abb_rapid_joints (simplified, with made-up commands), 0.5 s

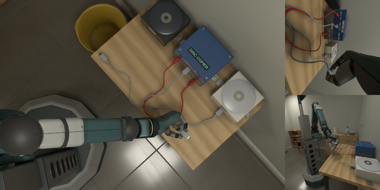R joints 100 34 111 -24 -63, -71 -629 121, -62 -45 -64, 59 -81 0, 5, tips 15 33 124, 16 59 125, 6 45 63. Torso joints 587. Base. Camera -28 -490 1373, 9 -3 -100, -23 -97 1
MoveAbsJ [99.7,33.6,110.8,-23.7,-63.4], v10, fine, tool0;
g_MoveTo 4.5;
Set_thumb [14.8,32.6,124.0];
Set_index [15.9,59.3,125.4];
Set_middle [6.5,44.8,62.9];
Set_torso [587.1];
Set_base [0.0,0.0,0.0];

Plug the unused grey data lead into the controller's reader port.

MoveAbsJ [99.6,33.6,110.8,-23.7,-63.3], v30, fine, tool0;
g_MoveTo 0.0;
Set_thumb [17.2,54.9,115.5];
Set_index [19.6,37.5,116.4];
Set_middle [6.4,44.3,63.4];
Set_base [-53.9,-2.6,5.6];
